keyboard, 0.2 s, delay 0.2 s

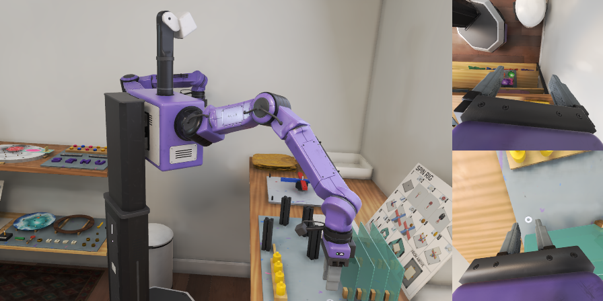R 294 592 856, 0 100 1, 6 -1 100, 32. L -127 433 1940, 0 100 0, 21 0 98, 94. Base. Camera 666, 1 29 96, 100 -5 0

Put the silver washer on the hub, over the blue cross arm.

-
